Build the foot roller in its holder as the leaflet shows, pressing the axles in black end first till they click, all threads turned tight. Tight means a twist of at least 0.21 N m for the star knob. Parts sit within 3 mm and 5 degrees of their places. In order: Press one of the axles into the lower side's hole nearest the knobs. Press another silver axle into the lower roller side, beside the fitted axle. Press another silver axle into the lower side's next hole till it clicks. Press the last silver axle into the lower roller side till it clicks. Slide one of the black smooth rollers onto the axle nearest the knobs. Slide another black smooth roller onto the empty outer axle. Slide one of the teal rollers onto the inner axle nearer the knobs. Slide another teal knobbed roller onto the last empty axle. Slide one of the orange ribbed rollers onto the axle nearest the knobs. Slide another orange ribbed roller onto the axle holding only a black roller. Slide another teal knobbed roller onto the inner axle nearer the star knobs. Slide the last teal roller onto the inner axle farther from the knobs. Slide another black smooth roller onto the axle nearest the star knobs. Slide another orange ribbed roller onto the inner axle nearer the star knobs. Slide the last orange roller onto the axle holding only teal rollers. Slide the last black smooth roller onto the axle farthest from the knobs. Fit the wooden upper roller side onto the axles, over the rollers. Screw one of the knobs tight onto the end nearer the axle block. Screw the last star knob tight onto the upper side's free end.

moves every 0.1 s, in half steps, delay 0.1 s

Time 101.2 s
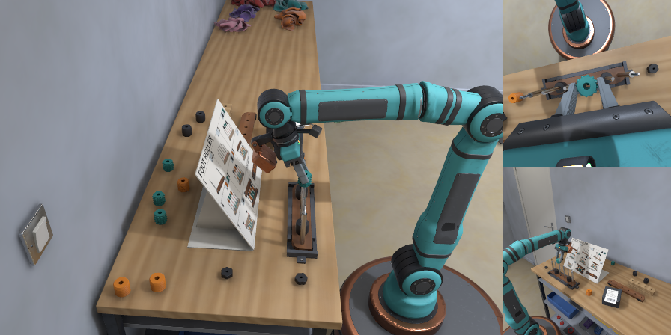C535 R537696516541591497493500400038

R502520502
R502530500
R502556500
R502580500
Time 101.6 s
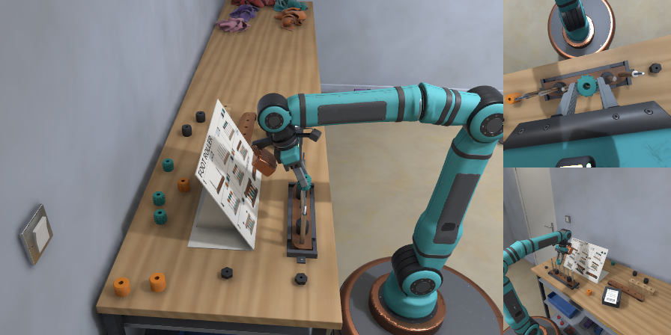C535 R537700516541591497493500400038

R502600500
R502606500
R502608500
R502602500
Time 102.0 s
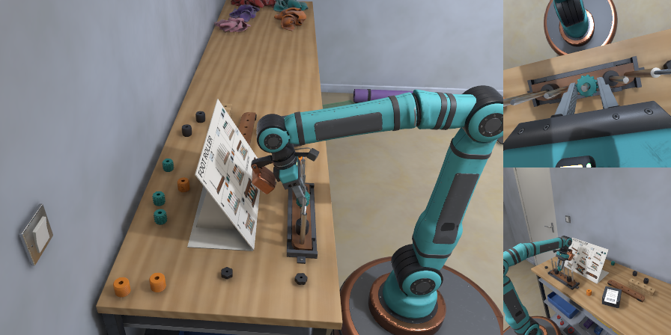C535 R537717516541591497493500400038

R502578500
R502548500
hold
hold
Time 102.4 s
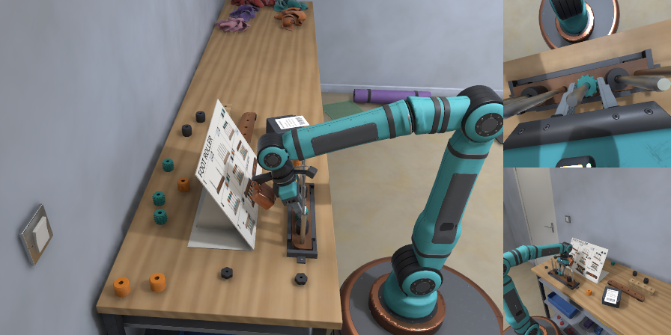C535 R537730516541591497493500400038

R502500502
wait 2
R502500500500500500510
R502500500500500500506
hold
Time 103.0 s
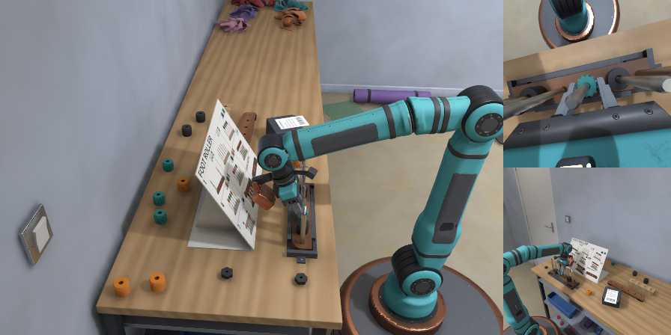C535 R537730516541591497493500400041

hold
R502480500
R502448500
R502410500
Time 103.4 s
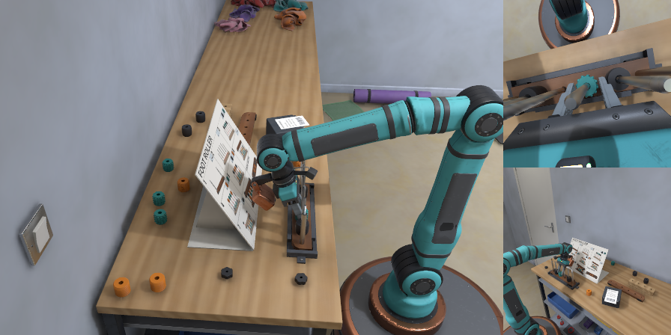C535 R537730516541591497493500400044

R504384500
R507370508500498500500
R511368519
R521386547500486504500
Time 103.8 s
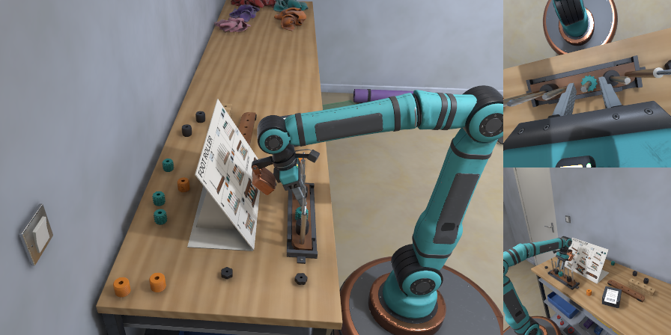C535 R537713516540591497493500400044

R535416578501468510500
R547454606501456512500
R554484620500454512500
R556508626499456512500
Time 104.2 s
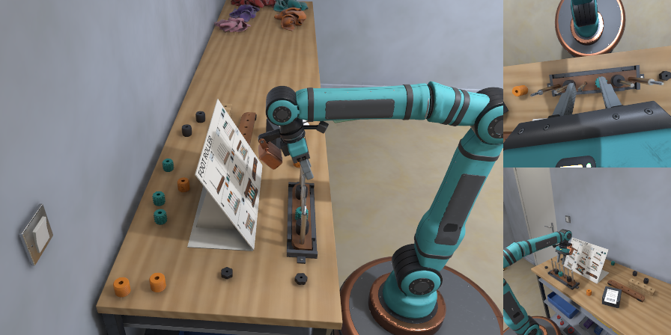C535 R542698527536593502507500400044

R556522627498452514500
R555532625497446516500
R554536624496440515500
R551538624494438517500
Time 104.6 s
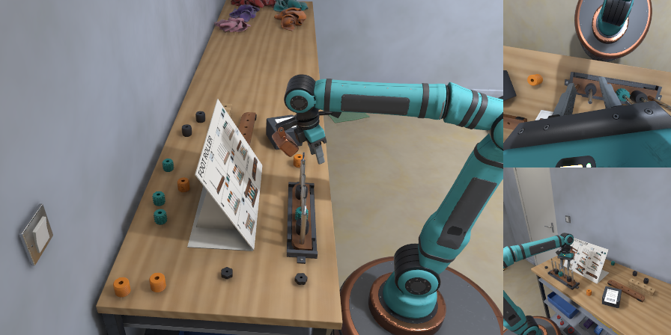C535 R551700548527596509533499406044

R552540623493438516500
R554542620492442514500
R553542620492444512500
R552542619491446511500
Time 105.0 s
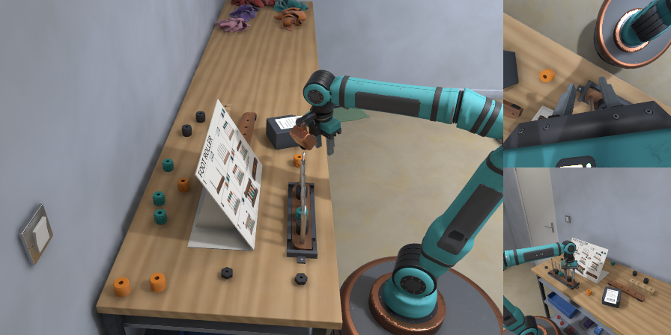C535 R559707568514598511564499423044

R553542618490446510500
R555544617489446509500
R556544618489446508500
R555542612488448508500
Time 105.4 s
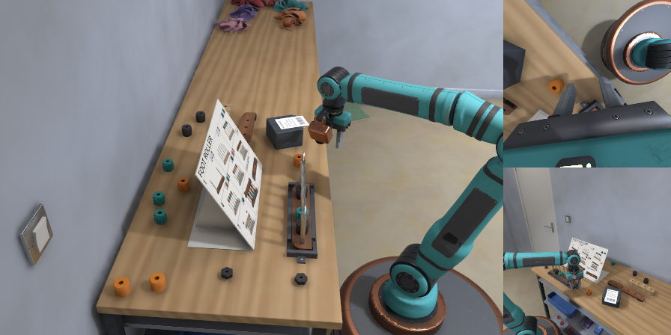C535 R568714588505600507584499446044

R551538604489452506500
R541530580493464503500
R526518550496478501500
hold
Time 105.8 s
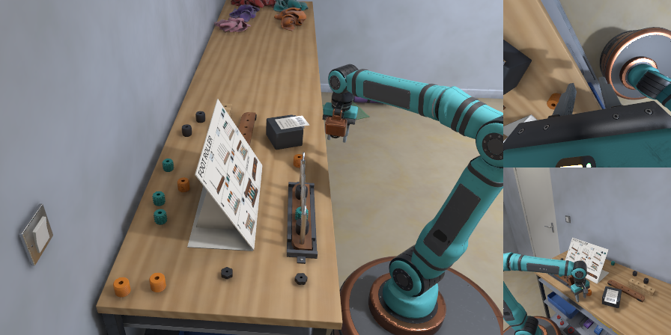C535 R576721605500600500596500472044

hold
hold
hold
B499502500
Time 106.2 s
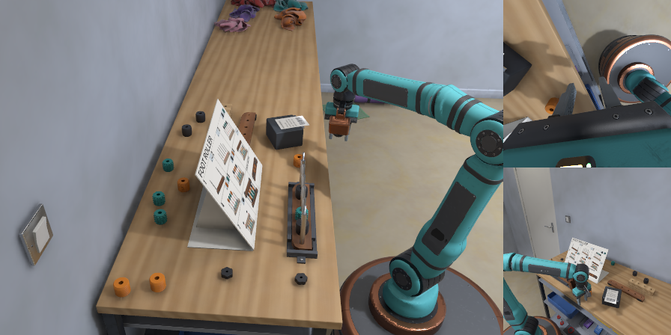C535 R577722608500600500597500476044

B497506500
B495512500
B492520500
B489527500
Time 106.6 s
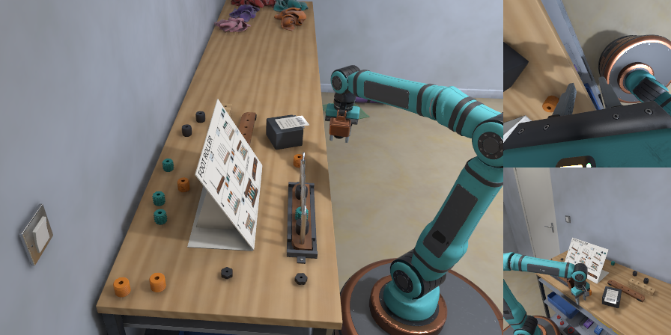C535 R577722604500600500597500476044

B486533500
B483538500
B481544500
B479549500
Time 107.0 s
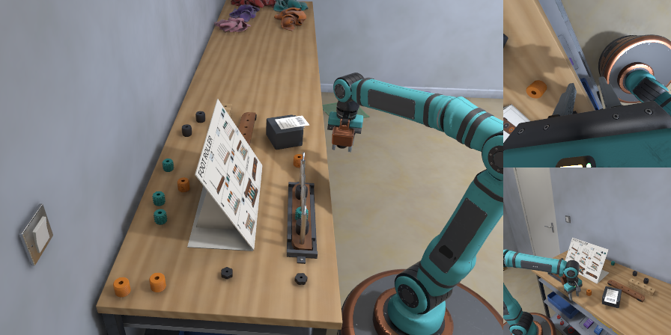C535 R577722588500600500597500476044

B477553500
B475557500
B473561500
B472563500
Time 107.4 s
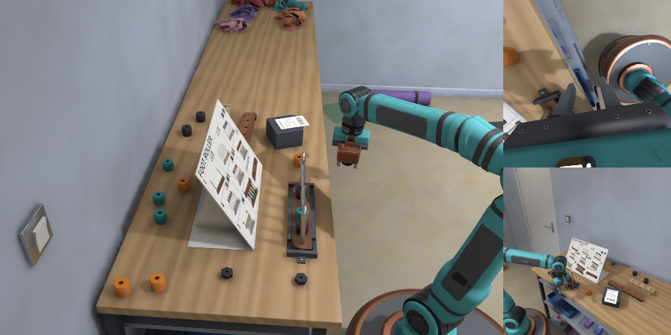C535 R578722563500600500597500476044

B471565500
B471567500
B471567500
B471567500
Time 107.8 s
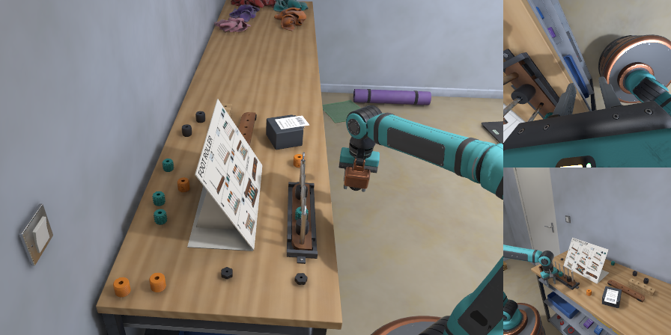C535 R579722532500600500597500476044

B471566500
B472564500
B473562500
B474559500
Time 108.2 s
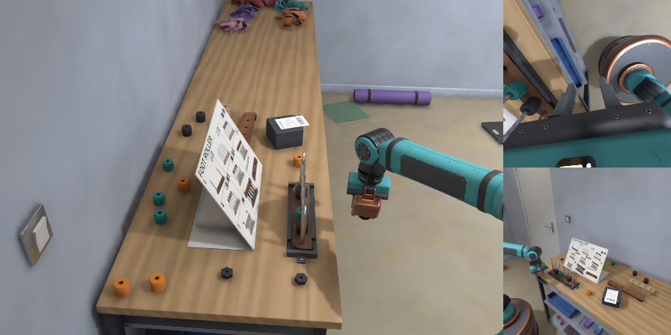C535 R579722501500600500597500476044

B476556500
B478552500
B480547500
B482541500
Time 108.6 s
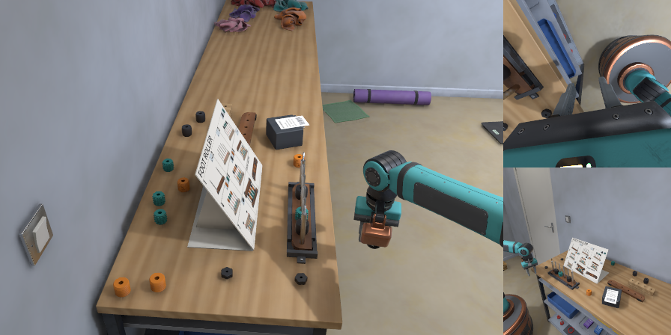C535 R580722475500600500597500476044

B484535500
B487530500
B490524500
B493517500
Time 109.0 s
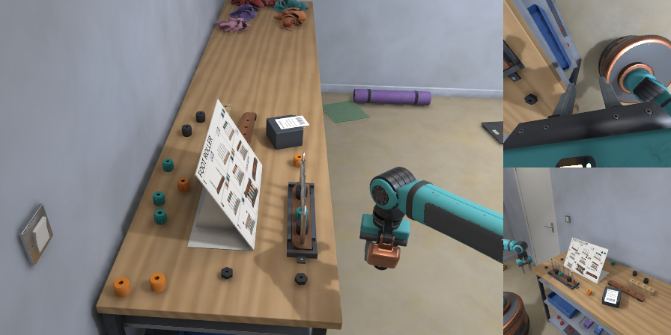C535 R580722459500600500597500476044

B496509500
B499504500
B503503500
B509506500
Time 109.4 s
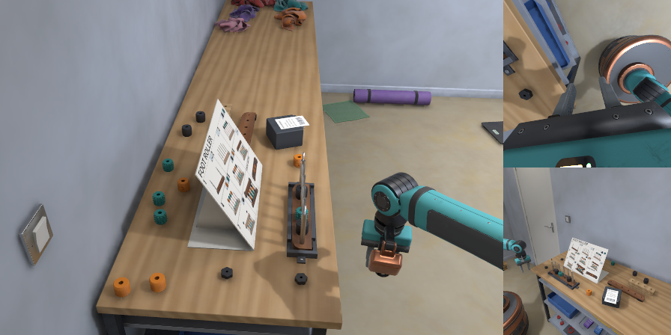C535 R580722456500600500597500476044

B516511500
B522516500
B528520500
B533524500
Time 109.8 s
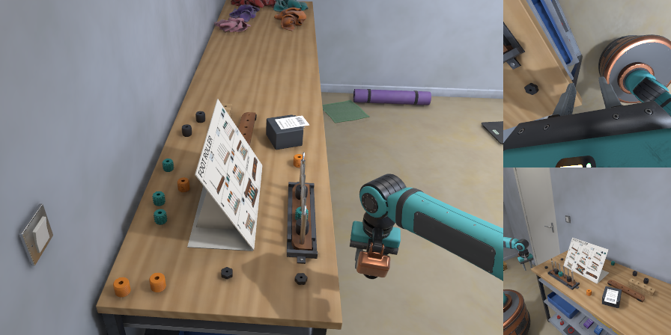C535 R571722454500600500597500476044

B537528500
B542531500
B546534500
B550536500
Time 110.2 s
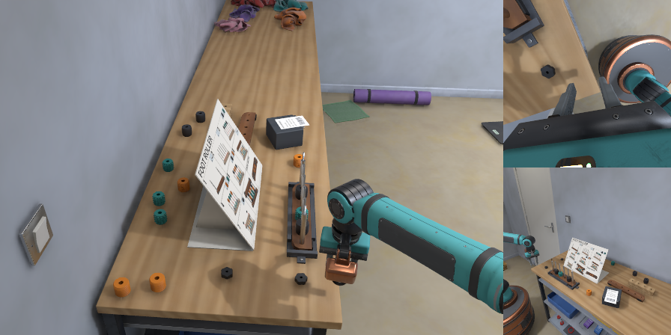C535 R551722449500600500597500476044

B553538500
B555540500
B557542499
B558543500
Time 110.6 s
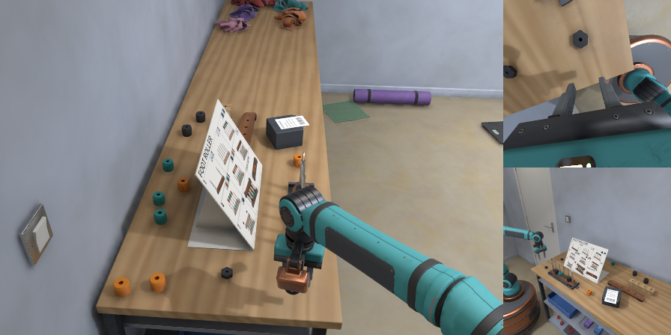C535 R523722442500600500597500476044

B559544500
B559543500
B559543500
B557542500
